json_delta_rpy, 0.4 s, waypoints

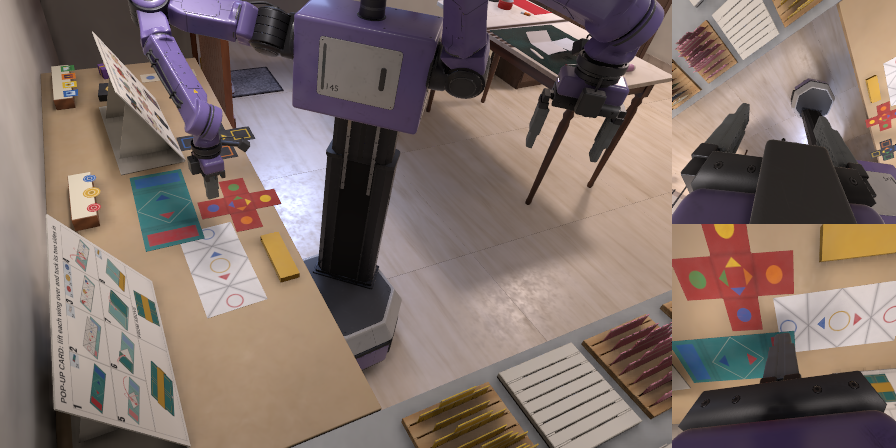R 364 -288 929, 0 1 -100, 69 72 1, 0. L 427 425 1304, 0 0 -100, 0 -100 0, 94. Base. Camera 1204 221 1726, -72 -16 -68, -29 95 8

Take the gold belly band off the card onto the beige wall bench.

{"right": {"position": {"x": -7.8, "y": -19.2, "z": -23.9}, "rotation": {"roll": -0.4, "pitch": 0.3, "yaw": -3.0}}, "left": {"position": {"x": -0.8, "y": 1.0, "z": 0.2}}, "base": {"forward": 0.0, "left": 0.0, "turn_left": 0.1}}
